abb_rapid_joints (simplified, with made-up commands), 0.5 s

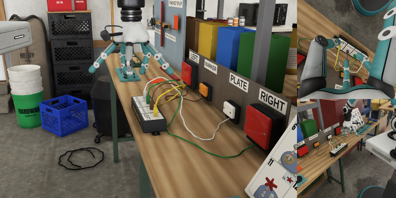R joints -15 26 115 0 39 -78, 520 122 191, 0 0 -100, -4 100 0, 61, tips 0 -38 147, 113 -36 129, 23 31 147, -23 31 147, -113 -37 129. Torso joints 846. Base. Camera 690 -724 413, -13 93 -34, 99 14 0
MoveAbsJ [-14.7,25.9,115.2,0.0,38.6,-77.8], v10, fine, tool0;
g_MoveTo 60.9;
Set_thumb [0.0,-38.5,146.7];
Set_index [112.7,-36.4,129.2];
Set_middle [22.7,30.6,146.6];
Set_ring [-22.9,31.3,146.7];
Set_little [-112.8,-36.6,129.2];
Set_torso [845.8];
Set_base [0.0,0.0,0.0];

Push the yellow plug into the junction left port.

Stop;
